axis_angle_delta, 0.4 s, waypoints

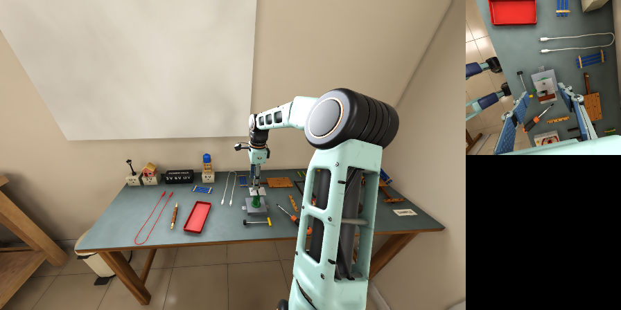R 543 -82 193, 1 1 -100, 99 -13 1, 70. Base. Camera 9 119 667, 84 -16 -51, -18 -98 0

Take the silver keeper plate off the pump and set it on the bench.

position: 0.3 0.1 -5.8; rotation: -0.19 0.43 -0.88 0.1
base: 0.0 0.0 0.0
